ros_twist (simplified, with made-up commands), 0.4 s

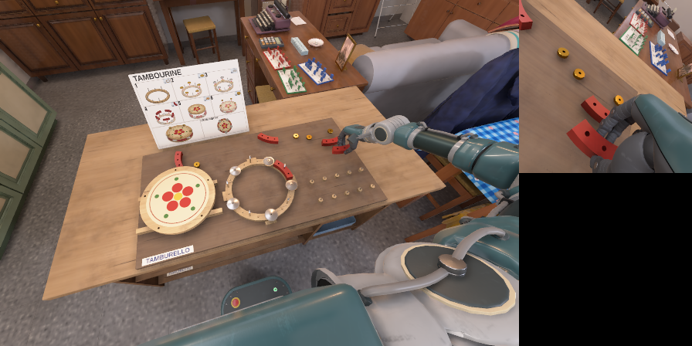R 514 -486 75, 0 0 -100, 100 0 0, 18, tips 15 29 124, 23 62 125, 6 62 125, -10 40 62, -21 40 56. Base. Camera 120 -25 680, 52 -14 -84, -27 -96 0

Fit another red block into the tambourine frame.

twist: {linear: {x: -0.111, y: 0.216, z: 0.064}, angular: {x: -0.01, y: -0.01, z: 0.50}}
gripper: {position: 0.004}
thumb: {thumb_x: 0.000, thumb_y: 0.000, thumb_z: 0.000}
index: {index_x: 0.000, index_y: 0.000, index_z: 0.000}
middle: {middle_x: 0.000, middle_y: 0.000, middle_z: 0.000}
ring: {ring_x: 0.000, ring_y: 0.001, ring_z: -0.008}
little: {little_x: -0.001, little_y: 0.001, little_z: -0.006}
cmd_vel: {linear: {x: 0.000, y: 0.000}, angular: {z: 0.000}}
